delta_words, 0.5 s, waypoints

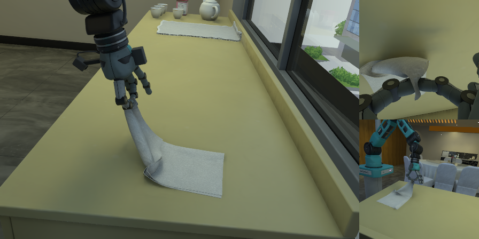R -74 285 619, 29 95 6, 12 -10 99, 0, tips 0 -10 107, 19 65 122, 0 4 108, -19 65 122. Camera 385, 4 45 89, 100 -8 0

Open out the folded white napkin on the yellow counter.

R left 52 down 68 away 9 tipnear 3 tipright 9t500503498i500501500m500494497r500501500
